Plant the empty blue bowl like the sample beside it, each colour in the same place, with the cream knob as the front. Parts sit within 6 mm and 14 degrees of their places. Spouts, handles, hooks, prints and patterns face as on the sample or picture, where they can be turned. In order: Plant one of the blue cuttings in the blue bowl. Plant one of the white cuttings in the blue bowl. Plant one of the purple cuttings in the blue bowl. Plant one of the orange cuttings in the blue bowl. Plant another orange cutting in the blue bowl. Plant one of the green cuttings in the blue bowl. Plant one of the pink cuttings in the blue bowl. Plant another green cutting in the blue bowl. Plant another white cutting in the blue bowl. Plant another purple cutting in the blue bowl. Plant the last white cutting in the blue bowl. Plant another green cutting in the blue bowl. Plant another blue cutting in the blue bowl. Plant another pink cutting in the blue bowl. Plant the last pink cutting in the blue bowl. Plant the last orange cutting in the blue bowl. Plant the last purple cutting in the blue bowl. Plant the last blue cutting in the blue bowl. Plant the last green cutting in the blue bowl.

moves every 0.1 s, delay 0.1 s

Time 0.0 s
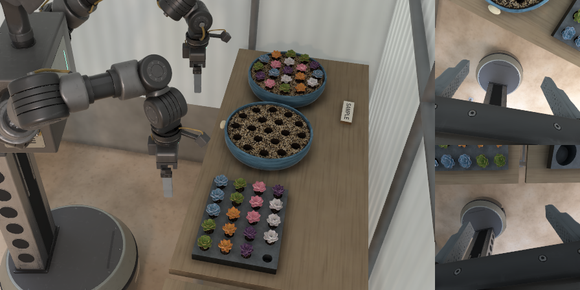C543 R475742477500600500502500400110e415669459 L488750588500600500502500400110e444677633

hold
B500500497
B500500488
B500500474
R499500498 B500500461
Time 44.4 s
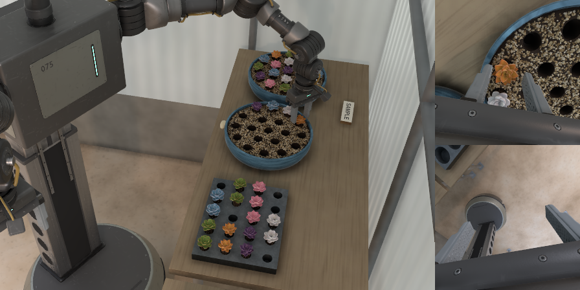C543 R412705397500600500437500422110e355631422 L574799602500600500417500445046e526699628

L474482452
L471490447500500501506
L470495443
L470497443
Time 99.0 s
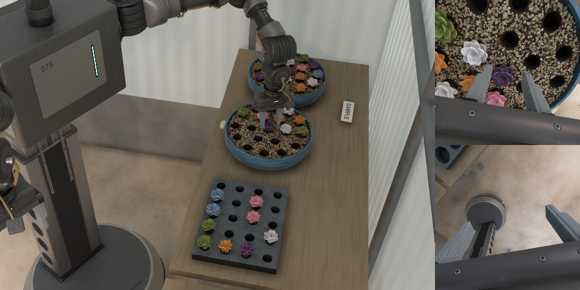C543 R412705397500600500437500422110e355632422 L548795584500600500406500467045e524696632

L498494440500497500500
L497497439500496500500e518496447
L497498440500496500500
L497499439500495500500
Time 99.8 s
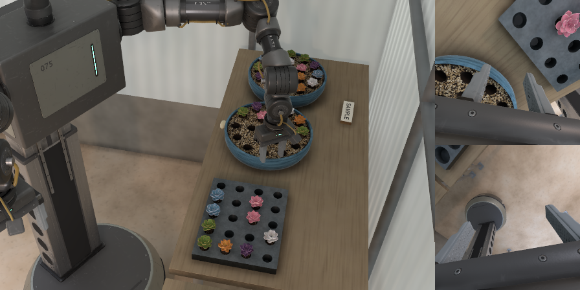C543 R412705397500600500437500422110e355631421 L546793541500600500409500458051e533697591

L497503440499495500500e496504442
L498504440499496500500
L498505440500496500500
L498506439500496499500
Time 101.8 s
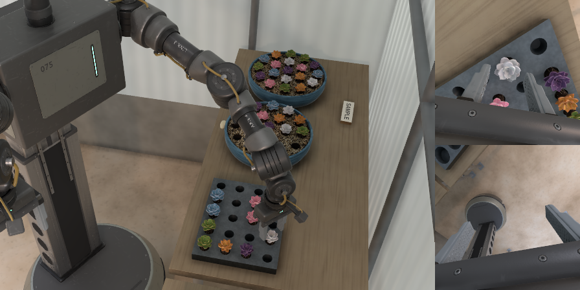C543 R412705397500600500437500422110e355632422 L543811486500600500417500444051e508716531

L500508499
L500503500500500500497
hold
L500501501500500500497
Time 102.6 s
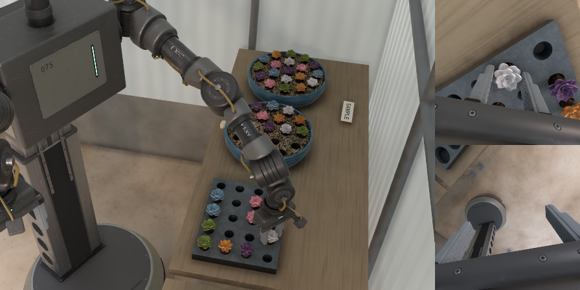C543 R412705397500600500437500422110e355632422 L543813485500600500417500444040e506718529

L500500500500500500497
hold
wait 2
L500492500500500499497
L500483501500500500496
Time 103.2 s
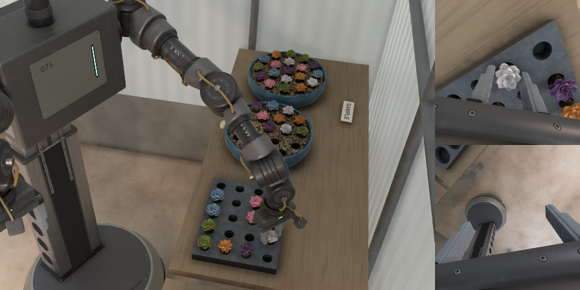C543 R412705397500600500437500422110e355632422 L543812485500600500417500444037e507718530

L500468506500500500508
L499458514
L498455528500501500508
L496462541500502501500e538466557
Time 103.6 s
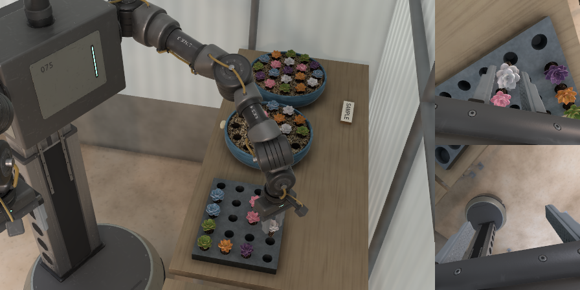C543 R412705397500600500437500422110e355632422 L543799490501600500417500445035e518706541

L495471551500503501500e533471564
L494478556500504501500
L494484558500504501500
L494488560500504501500
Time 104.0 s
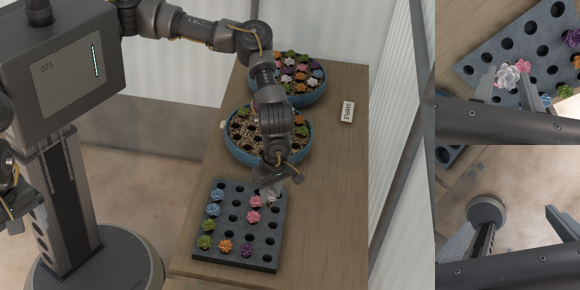C543 R412705397500600500437500422110e355632422 L541789510500600499414500449034e529697565

L494491560501504500500
L494493560501504500500
L494495559501504501500
L494495559500504501500e501493559
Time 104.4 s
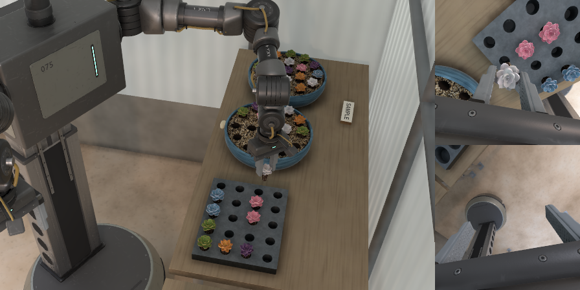C543 R412705397500600500437500422110e355632422 L539786532500600500412500453034e533695588

L495497560500504500500e497493557
L494498560500504500500
L494499560500504501500
L494500560500504501500
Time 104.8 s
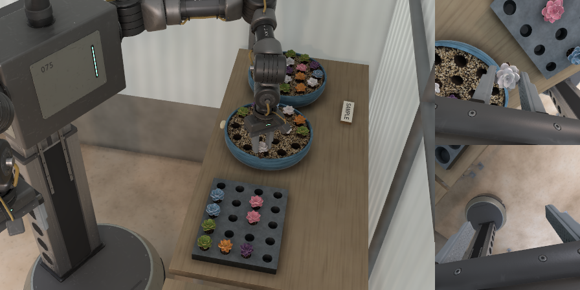C543 R412705397500600500437500422110e355632422 L537785555500600499409500458034e531693610

L495501559501503500500
L495501559501504500500
L495502559501504500500
L494503559500504500500
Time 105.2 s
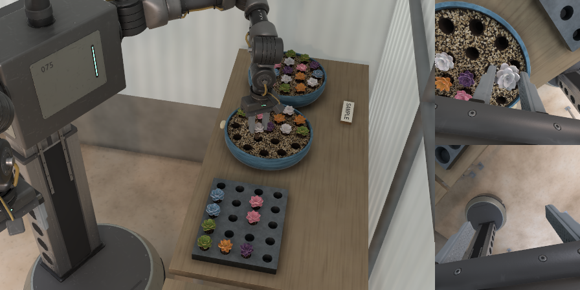C543 R412705397500600500437500422110e355632422 L536786577500600500407500463034e524695632

L494504556500504500500
L495503549500504500500
L496503536
L498502523501502500500
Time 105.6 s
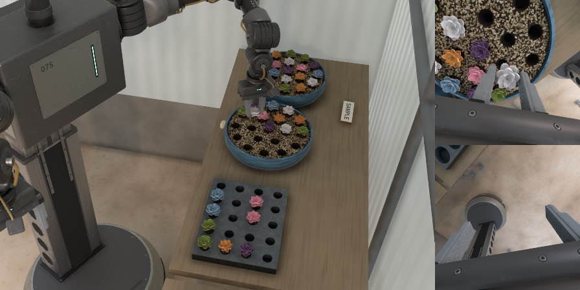C543 R412705397500600500437500422110e355632422 L534787597500600499406500467034e514697648

L499501511
hold
hold
hold
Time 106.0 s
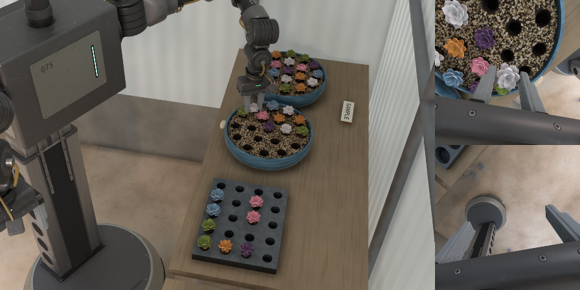C543 R412705397500600500437500422110e355632422 L534787598500600500405500468034e513697650

hold
L501510500
L501520500
L501530500
L500533500499500500500
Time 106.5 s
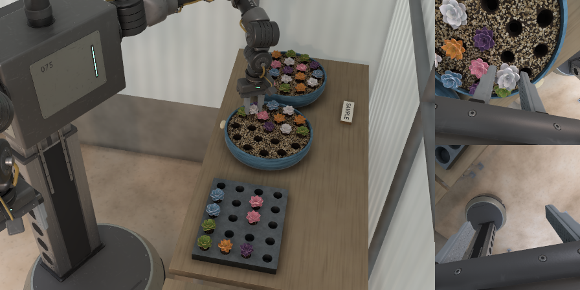C543 R412705397500600500437500422110e355632422 L534794598500600500405500468034e514699649

L500531500e506505492
L500526500
L500517500
L499512500
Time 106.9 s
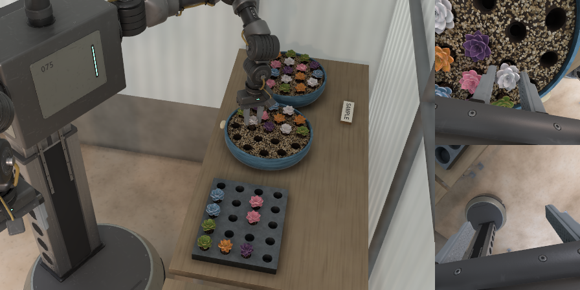C543 R412705397500600500437500422110e355632422 L534803598500600500405500468034e516701646

hold
L500502500
hold
hold
L500500500500500500511
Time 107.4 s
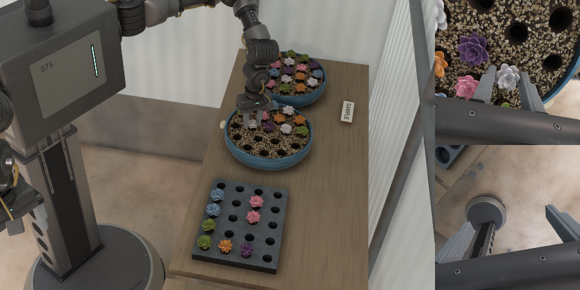C543 R412705397500600500437500422110e355632422 L534805598500600500405500468034e516701646

hold
hold
hold
L500496500
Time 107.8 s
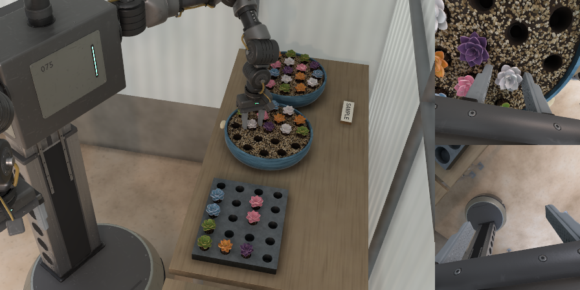C543 R412705397500600500437500422110e355632422 L534805598500600500405500468045e516701646

L500488500
L498479493
L493473481
L488474466
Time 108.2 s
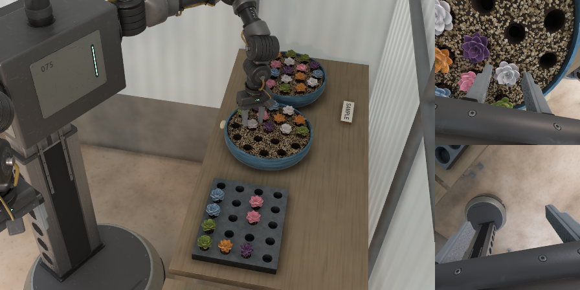C543 R412705397500600500437500422110e355632422 L532798594500600499405500468045e516699646

L485481453500498500500
L483489445501497500507e527494455
L482495442500496500500e528495445
L481497442500496500500
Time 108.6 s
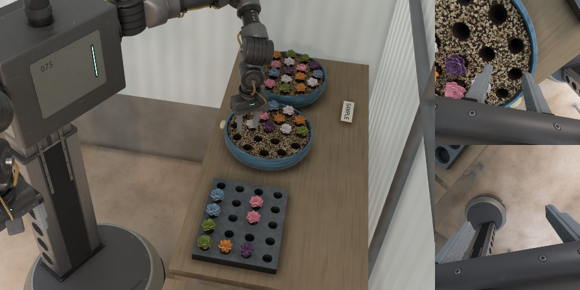C543 R412705397500600500437500422110e355632422 L527794577500600500406500465047e525697631

L480498443500496501500
L480499443500496501500
L481500442500496500500
L481501442500495500500
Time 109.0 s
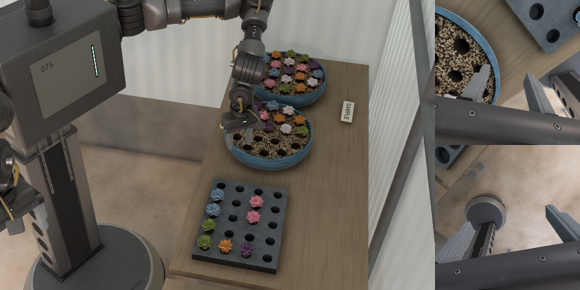C543 R412705397500600500437500422110e355632422 L520793555500600500408500460052e532698608

L481501442500495500500e506502436
L481502443499496500500e502500436
L482503443499496500500
L481504443499496500500
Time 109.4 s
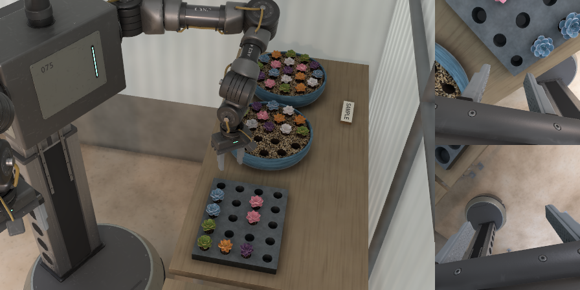C543 R412705397500600500437500422110e355632422 L512794534500600500411500454052e533698584

L481504443500496500500
L481506443500496500500
L481508443500495500500
L482509445499495500500
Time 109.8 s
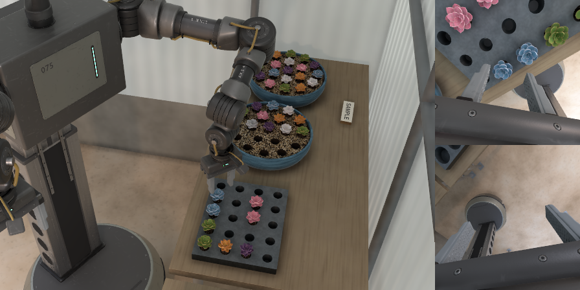C543 R412705397500600500437500422110e355632422 L504797509500600500414500448052e528702562

L483510450499496500500e480508453
L487510460499497500500
L491508472500497500500
L495507485
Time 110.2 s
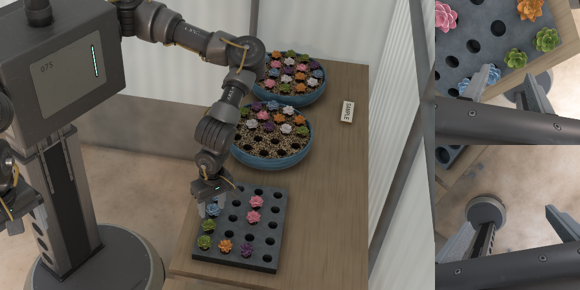C543 R412705397500600500437500423110e355632422 L500800496500600500416500445052e521705546

hold
hold
hold
hold
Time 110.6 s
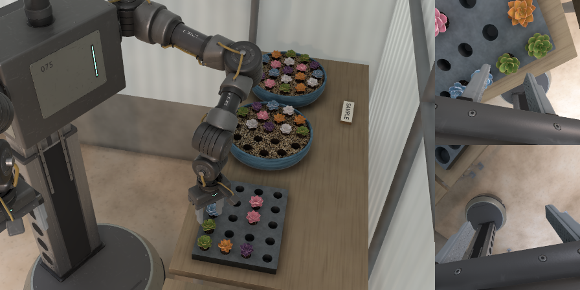C543 R412705397500600500437500422110e355632422 L499801494500600500417500444052e520706545

L500507500
L500516500
L499525500
L500527500500500500497
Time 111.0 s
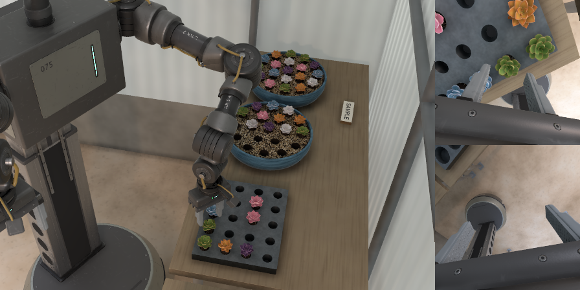C543 R412705397500600500437500422110e355632422 L499806494500600500417500444052e519709544

L500523500
L500516500
L500508500499500500497
hold
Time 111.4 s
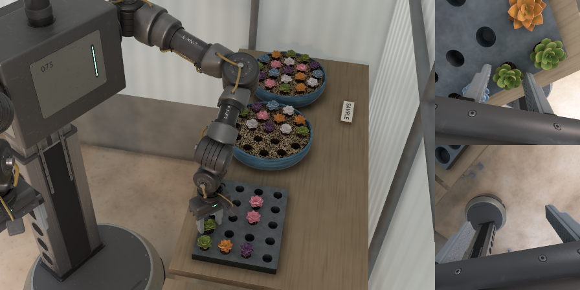C543 R412705397500600500437500422110e355632422 L499813494500600500417500444046e518714544

L500500501500500500497
hold
L500500500500500500497
hold
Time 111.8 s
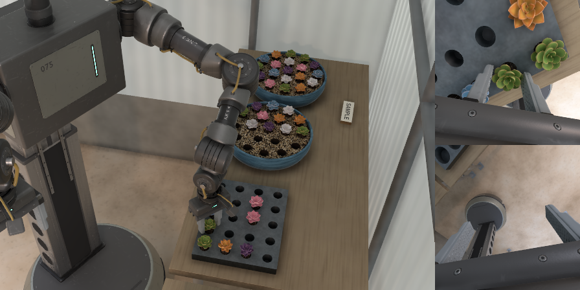C543 R412705397500600500437500422110e355632422 L499813494500600500417500444042e518714544

hold
hold
L499500500500500500497
L499500500500500500496
L500500500500500500508
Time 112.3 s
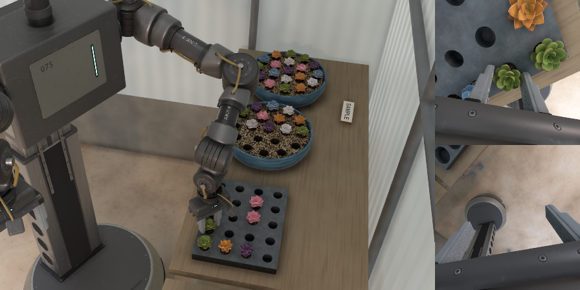C543 R412705397500600500437500422110e355632422 L499813494500600500417500444038e518714544

L500500500
L500500500500500500497
hold
L500500500500500500496
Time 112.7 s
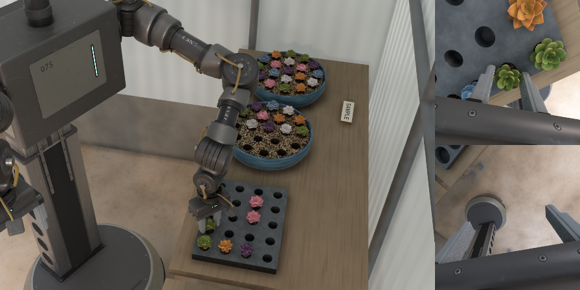C543 R412705397500600500437500422110e355632422 L499813494500600500417500444038e518714544

L500500500500500500508
hold
L500500500500500500497
hold
L500495500500500500508
L500487500
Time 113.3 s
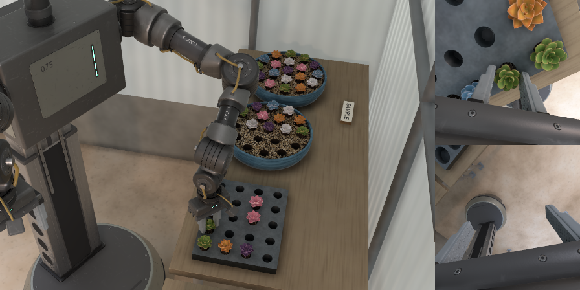C543 R412705397500600500437500422110e355632422 L499813494500600500417500444035e518714544

L501474504e507481506
L502461511500500500508e511470511
L504454523
L507458537
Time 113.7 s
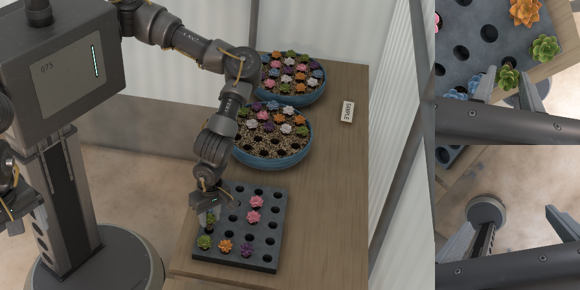C543 R412705397500600500437500422110e355632422 L500800498500600499417500444034e522705548

L509468550500501500500
L511476557e521480552
L512483560501502501500e517475553
L512487561e514476555
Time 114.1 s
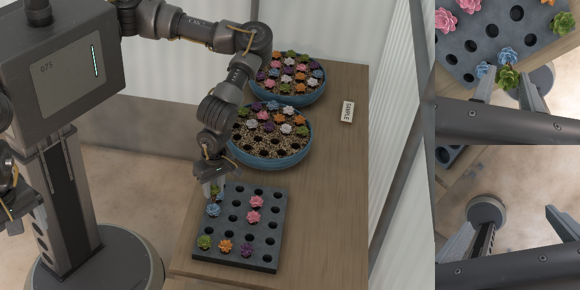C543 R412705397500600500437500422110e355632422 L503790515501600499416500445034e530696567

L511490561501502500500e511483558
L511492562e508492563
L511495562500501500500e504495566
L512496562500501501500
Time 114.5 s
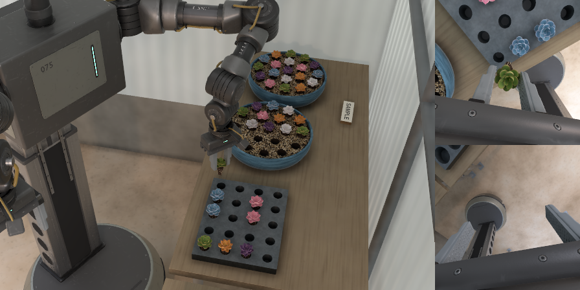C543 R412705397500600500437500422110e355632422 L508786540500600499415500447034e533691590

L512498562500502500500
L512498562
L511500562501501500500
L511501562501501500500
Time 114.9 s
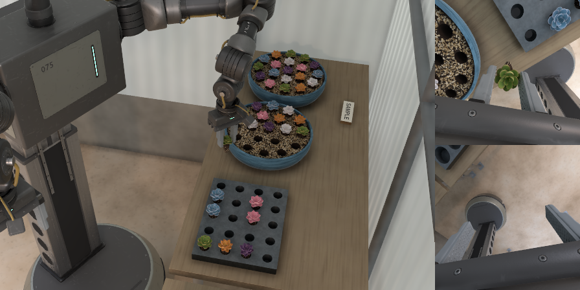C543 R412705397500600500437500422110e355632422 L513785564500600499414500449034e530692617

L511502561
L512502562500502500500
L511503560
L510504556500502500500
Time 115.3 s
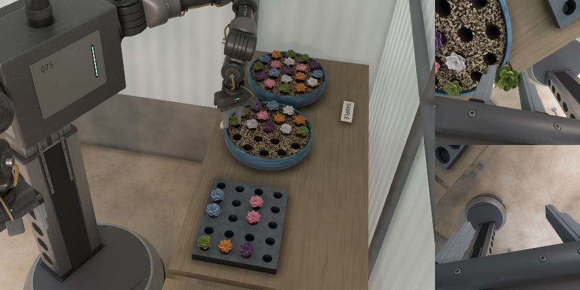C543 R412705397500600500437500422110e355632422 L517786584500600499413499450034e518695643

L508504546
L506503533
L504502518
L502501507
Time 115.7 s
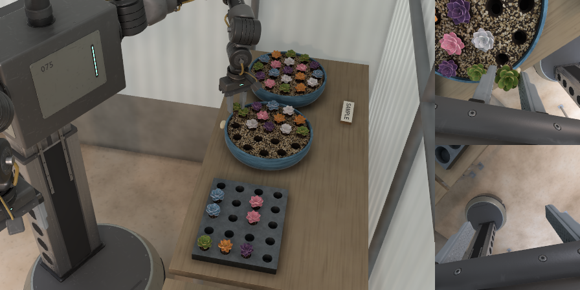C543 R412705397500600500437500422110e355632422 L520788601500600499413499451034e508698656

hold
hold
hold
L500509500
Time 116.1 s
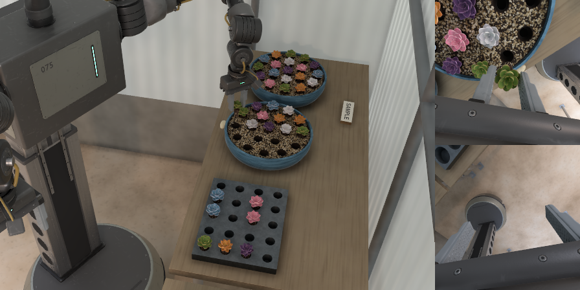C543 R412705397500600500437500422110e355632422 L520788601500600499413499451034e508698656

L500519500
L500529500
L500533500
L500531500
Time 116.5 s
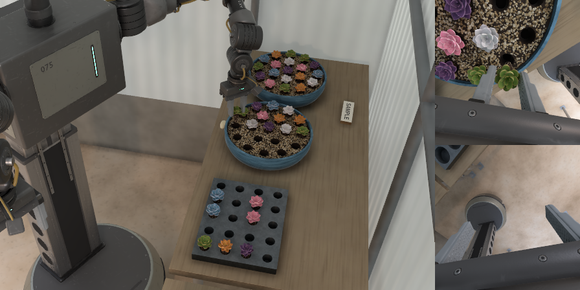C543 R412705397500600500437500422110e355632422 L520799601500600500413499451034e510700654

L500525500
L500517500
L500511500
L500506500
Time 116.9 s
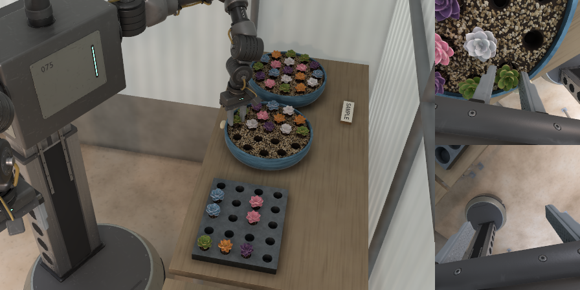C543 R412705397500600500437500422110e355632422 L520805601500600499413499451034e512702652

hold
L500500500
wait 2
L500500500501500500512
hold
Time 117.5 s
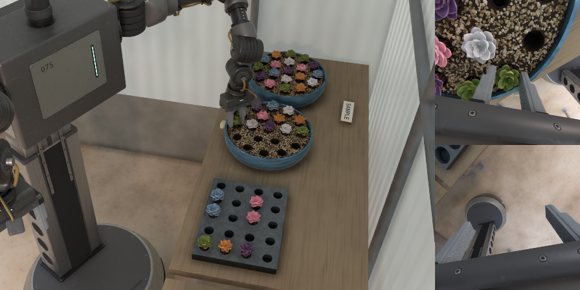C543 R412705397500600500437500422110e355632422 L520805601500600500413500451034e512702651

hold
hold
hold
hold
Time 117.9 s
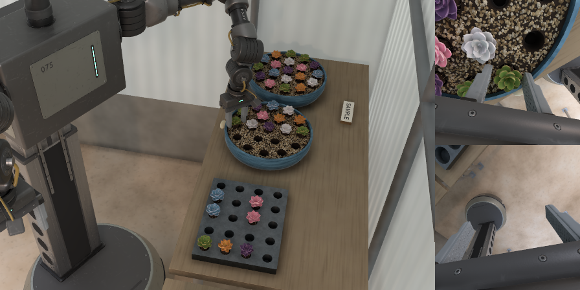C543 R412705397500600500437500422110e355632422 L520805601500600500413500451046e512702651

L500495500
L500487500
L499478492
L495472479
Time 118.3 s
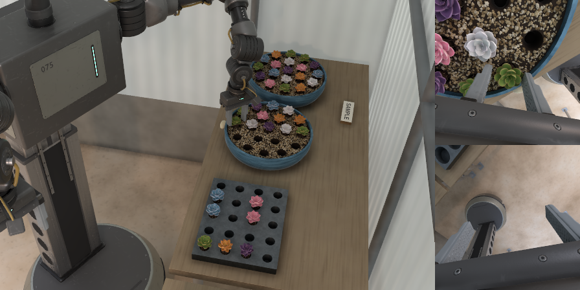C543 R412705397500600500437500422110e355632422 L520800600500600500413500451046e512701652

L493473462
L490481449500500500500e531492456
L489490440500499500506e537492442
L488496439
